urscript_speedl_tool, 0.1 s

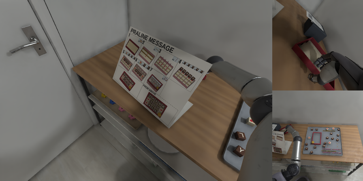R 313 496 555, -2 100 7, -1 -7 100, 31, tips 13 18 104, 18 61 105, 3 61 105, -10 61 102. Base. Head 1 48. Camera 1321, 0 74 67, 100 0 0

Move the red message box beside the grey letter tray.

speedl(in_tool([0.008, -0.003, -0.004, 0.00, -0.01, -0.08]), a=5)
rq_move(158)
set_thumb([0.000, 0.000, 0.000])
set_index([0.000, 0.000, 0.000])
set_middle([0.000, 0.000, 0.000])
set_ring([0.000, 0.000, 0.000])
set_base([0.000, 0.000, 0.00])
set_head([0.00, 0.00])
